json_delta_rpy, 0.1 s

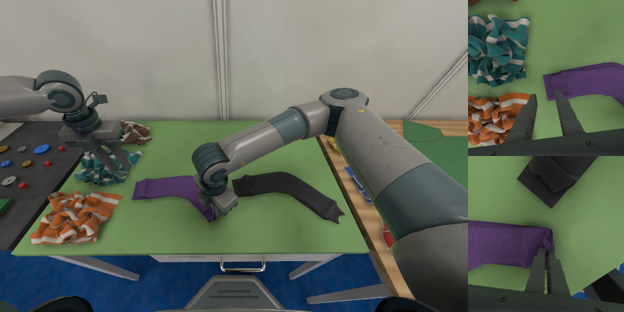R 376 55 823, 2 2 -100, -72 -69 -2, 5. L 481 370 928, 0 0 -100, 11 -99 0, 34. Base. Head 0 48. Camera 134 3 1370, 67 0 -75, 0 -100 0

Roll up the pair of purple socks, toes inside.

{"right": {"position": {"x": 0.9, "y": 0.9, "z": 2.0}, "rotation": {"roll": -1.9, "pitch": 2.1, "yaw": 0.0}, "grip": 0.02}}
